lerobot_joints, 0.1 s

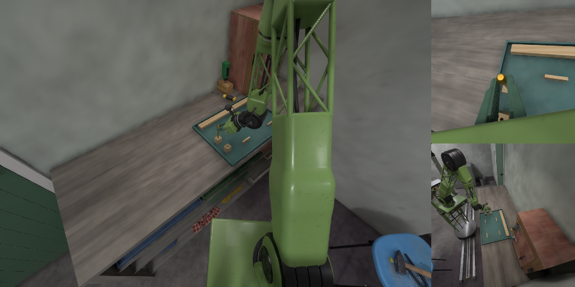R joints -7 40 141 122 48 -1, 641 225 124, 30 67 -68, 91 -41 0, 15. Torso joints 730. Base. Camera 16 200 785, 62 4 -78, 6 -100 0
{"j1.pos": -7.1, "j2.pos": 39.9, "j3.pos": 141.5, "j4.pos": 122.0, "j5.pos": 47.6, "j6.pos": -1.4, "grip.pos": 15, "t1.pos": 730.0, "forward.pos": 0.0, "left.pos": 0.0, "turn_left.pos": 0.0}

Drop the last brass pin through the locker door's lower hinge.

{"j1.pos": -7.1, "j2.pos": 37.2, "j3.pos": 141.1, "j4.pos": 119.6, "j5.pos": 46.2, "j6.pos": 2.0, "grip.pos": 0, "t1.pos": 730.0, "forward.pos": 0.0, "left.pos": 0.0, "turn_left.pos": 0.0}
